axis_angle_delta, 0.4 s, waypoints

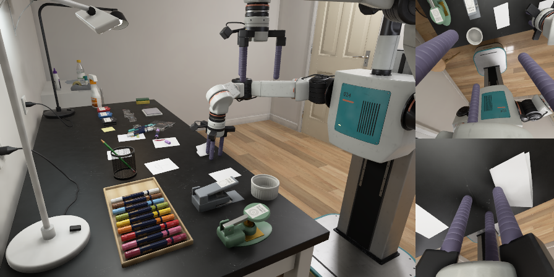R 594 -286 18, 4 -12 -99, 33 -94 13, 45. L 592 -40 373, 0 0 -100, 0 -100 0, 116. Camera 1068 628 488, -41 -84 -36, -90 44 0

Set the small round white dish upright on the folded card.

right position: -0.3 0.7 3.5; rotation: 0.94 0.34 -0.01 2.7; gripper: 7.8
left position: 0.0 0.0 0.0
